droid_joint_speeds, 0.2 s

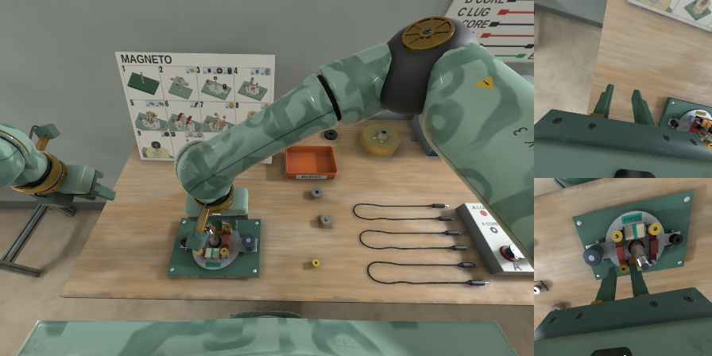R joints 104 -10 -116 97 115 -74 123, 332 93 76, -1 0 -100, -3 100 0, 24. L joints 39 86 -46 131 92 -85 -108, 384 376 120, 26 1 -96, 1 -100 -1, 33. Torso joints 332. Base. Head 0 55. Camera 140 1 538, 57 0 -82, 0 -100 0

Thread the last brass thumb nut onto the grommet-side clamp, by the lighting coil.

[0.22, 0.41, 0.30, 0.20, 0.43, -0.35, -0.84, 0.55, 0.20, -0.69, -0.08, 0.19, 0.08, -0.92, 0.85, 0.70, 0.000, 0.000, 0.000, 0.00, 0.00, 0.00]
